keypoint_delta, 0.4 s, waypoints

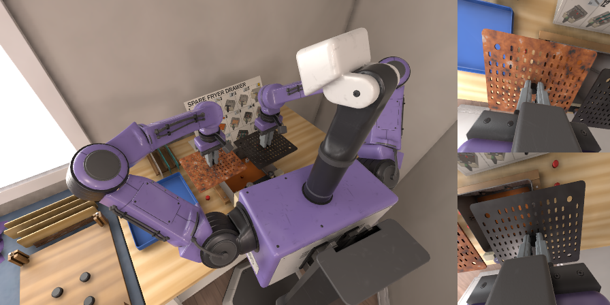R 143 606 636, 1 100 0, 85 -1 53, 13. L -63 602 534, 1 100 1, 84 -1 54, 13. Base. Camera 796, 0 72 69, 100 1 0

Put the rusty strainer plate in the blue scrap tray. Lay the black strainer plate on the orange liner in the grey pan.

R416530466509501507487501494 L407538446488500491510500505 B500500500
